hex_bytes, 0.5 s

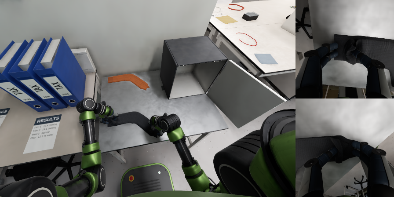R 52 757 277, -1 100 1, 77 1 -64, 35, tips 0 -26 145, 12 26 146, -12 26 146. L -256 757 348, 0 100 1, 96 0 27, 33, tips 0 26 145, 12 -25 146, -12 -25 146. Base. Head -10 55. Camera 1596, 0 82 57, 100 0 0

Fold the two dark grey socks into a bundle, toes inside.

7FE7DA807800800800C8C80084B7F88007C67FE8007CC7FF80281C801800800800CDB8007C37F88008407FE8008377FE800800800800800
